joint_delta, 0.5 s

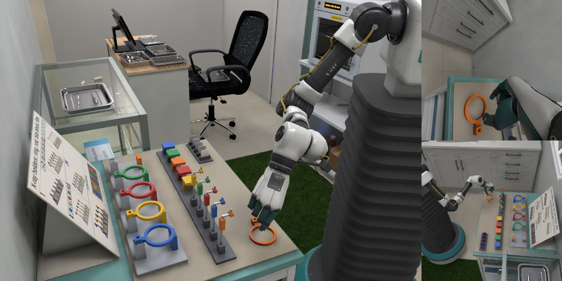R joints -1 35 103 11 -71 16, 443 -462 68, -11 -25 -96, 98 -20 -6, 21, tips 15 21 124, 15 71 125, 6 43 74, -10 40 66, -21 39 60. Torso joints 448. Base. Camera 1158 -500 686, -87 -12 -48, -13 99 -1

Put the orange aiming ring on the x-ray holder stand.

R560382456237363579494t500504500i501499500m500500500r500500500l500500500 B500500500
